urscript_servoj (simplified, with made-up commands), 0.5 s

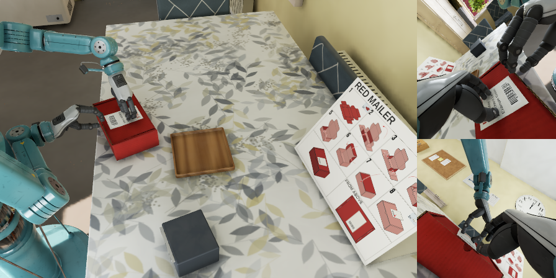R joints 26 10 -88 96 -70 -98 92, 405 -11 106, 79 -15 -59, 58 -11 81, 17, tips 15 31 124, 21 63 125, 4 63 125. L joints 64 13 -68 65 85 -63 -53, 505 -13 88, 0 -1 -100, 5 100 -1, 33, tips 17 -23 124, 21 -71 125, 5 -70 125. Torso joints 321. Base. Camera 197 -862 831, 43 55 -71, 78 -62 -1
right: servoj([0.4625, 0.1665, -1.5406, 1.6809, -1.2228, -1.7084, 1.6129])
right: rq_move(210)
right: set_thumb([0.015, 0.031, 0.124])
right: set_index([0.021, 0.063, 0.125])
right: set_middle([0.004, 0.063, 0.125])
left: servoj([1.1173, 0.2194, -1.1917, 1.1423, 1.4800, -1.1008, -0.9254])
left: rq_move(167)
left: set_thumb([0.017, -0.023, 0.124])
left: set_index([0.021, -0.071, 0.125])
left: set_middle([0.005, -0.070, 0.125])
set_torso([0.321])
set_base([0.000, 0.000, 0.0000])

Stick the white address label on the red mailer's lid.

right: servoj([0.4620, 0.5179, -1.5108, 2.0880, -1.1104, -1.7121, 1.5654])
right: rq_move(175)
right: set_thumb([0.015, 0.024, 0.124])
right: set_index([0.021, 0.069, 0.125])
right: set_middle([0.004, 0.070, 0.125])
left: servoj([1.1417, 0.1661, -1.1780, 1.0135, 1.5072, -1.1133, -1.0031])
left: rq_move(163)
left: set_thumb([0.014, -0.023, 0.124])
left: set_middle([0.003, -0.073, 0.126])
